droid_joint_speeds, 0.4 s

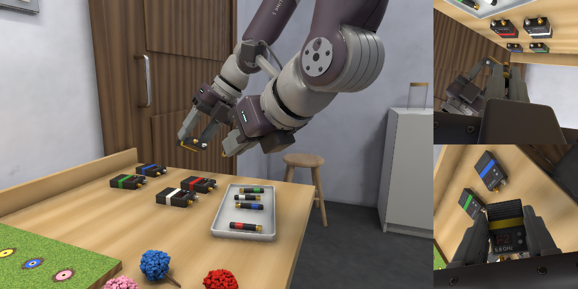R joints -9 74 9 66 157 5 73, 668 -83 98, 57 13 -81, -50 -72 -47, 44. L joints -6 35 72 66 151 50 3, 512 53 122, 69 -46 -56, 56 83 1, 9. Torso joints 820. Camera 350 485 228, 40 -89 -22, -91 -41 -1

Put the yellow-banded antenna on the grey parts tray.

[-0.01, -0.11, 0.93, -1.19, -0.33, -0.39, -0.31, 0.64, -0.02, 0.18, 0.08, -0.10, 0.23, 0.09, -0.08, 1.00, 0.000]
